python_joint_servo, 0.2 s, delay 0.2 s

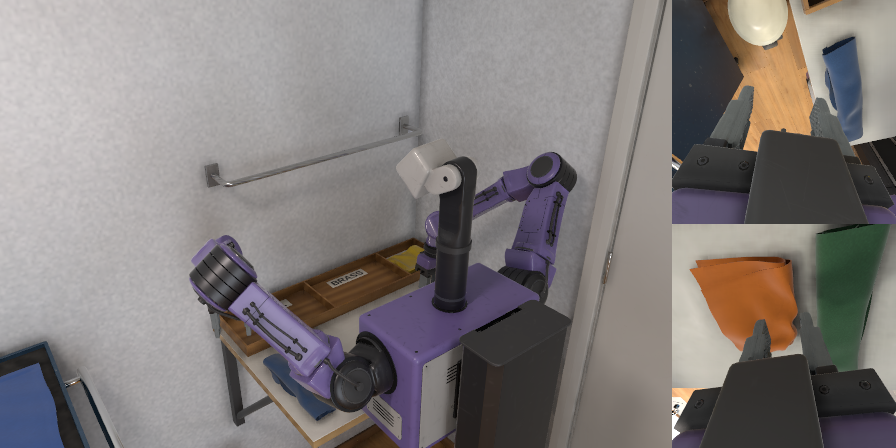R joints 163 42 2 124 -32 -55 38, 407 -294 67, 0 14 -99, 1 -99 -14, 35. L joints 157 33 16 106 -20 -75 16, 482 282 152, 0 0 -100, -49 -87 0, 64. Torso joints 678. Base. Camera -599 695 1001, 74 -50 -45, -57 -82 -3
right.servo_j([2.844, 0.730, 0.026, 2.172, -0.563, -0.959, 0.668])
right.gripper.move(0.035)
left.servo_j([2.732, 0.574, 0.287, 1.852, -0.347, -1.312, 0.287])
left.gripper.move(0.064)
torso.move(0.678)
base.move(0.000, 0.000, 0.000)

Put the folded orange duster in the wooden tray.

right.servo_j([2.809, 0.733, 0.022, 2.165, -0.588, -0.930, 0.656])
left.servo_j([2.730, 0.573, 0.288, 1.851, -0.347, -1.311, 0.287])
